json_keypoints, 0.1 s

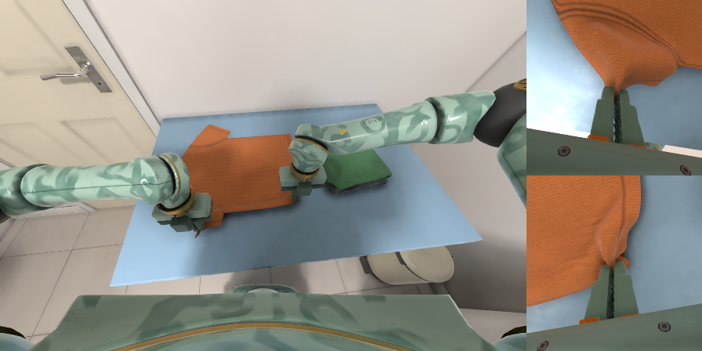R 403 -99 32, -6 0 -100, 9 -100 0, 3. L 307 170 52, -7 -1 -100, 9 -100 0, 4. Base. Head 0 56. Camera 159 0 507, 56 0 -83, 0 -100 0
{"right": {"points": [409.6, -98.8, 151.4, 401.6, -87.8, 31.6, 403.6, -111.0, 31.6]}, "left": {"points": [315.2, 171.8, 171.5, 307.7, 158.7, 51.9, 305.5, 182.2, 51.8]}, "base": [0.0, 0.0, 0.000], "head": [0.000, 0.977]}

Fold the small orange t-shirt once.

{"right": {"points": [418.6, -96.6, 158.7, 407.5, -88.3, 39.1, 409.3, -108.2, 39.2]}, "left": {"points": [332.3, 172.9, 186.7, 320.5, 160.0, 67.4, 318.4, 183.0, 67.4]}, "head": [0.002, 0.978]}
